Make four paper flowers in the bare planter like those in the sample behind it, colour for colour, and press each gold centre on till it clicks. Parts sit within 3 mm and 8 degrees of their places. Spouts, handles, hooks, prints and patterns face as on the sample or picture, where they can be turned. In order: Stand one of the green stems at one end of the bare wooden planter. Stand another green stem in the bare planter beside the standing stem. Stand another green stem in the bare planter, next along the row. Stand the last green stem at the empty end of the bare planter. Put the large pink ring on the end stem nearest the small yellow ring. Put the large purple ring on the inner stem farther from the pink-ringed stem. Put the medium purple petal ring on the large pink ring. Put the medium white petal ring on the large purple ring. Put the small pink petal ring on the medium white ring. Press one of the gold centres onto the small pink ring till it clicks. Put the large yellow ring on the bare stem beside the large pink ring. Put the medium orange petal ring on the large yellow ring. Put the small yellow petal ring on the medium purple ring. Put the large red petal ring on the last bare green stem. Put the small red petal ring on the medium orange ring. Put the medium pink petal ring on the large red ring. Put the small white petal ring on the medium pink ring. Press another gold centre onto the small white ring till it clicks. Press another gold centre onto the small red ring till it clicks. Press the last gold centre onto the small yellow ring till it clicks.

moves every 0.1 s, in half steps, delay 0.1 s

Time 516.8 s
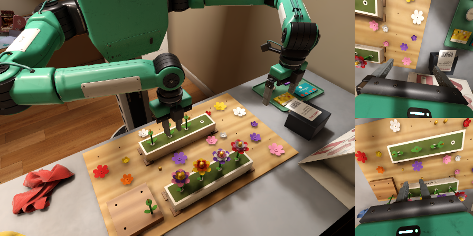C545 R492633363500600500587500549029e401575352 L584630398500600500587500550110e597573491

R461502403
R463504403
R463506403
R464508404
R463512407
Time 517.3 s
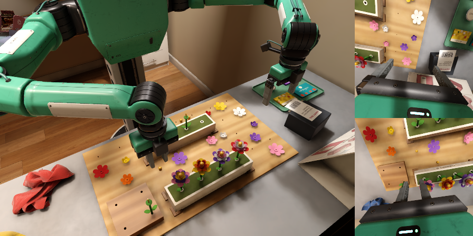C545 R483634336500600500587500549029e391577351 L584630398500600500587500550110e597573491

R467518416
R474524431
R484526459
R491524484
R497516497500498500500
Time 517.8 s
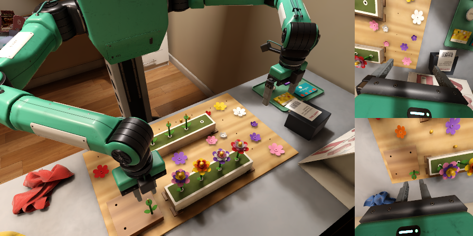C545 R476640317500600500587500549029e389580351 L584630398500600500587500550110e597573491

R498508501
R499502503
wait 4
R499498503
hold
hold
R499498503
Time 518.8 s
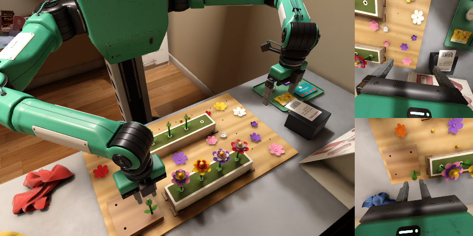C545 R476642317500600500587500550029e389581352 L584630398500600500587500550110e597573491

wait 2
R499518503
R500538504
R499542503e509514500
R501534502
R498520501
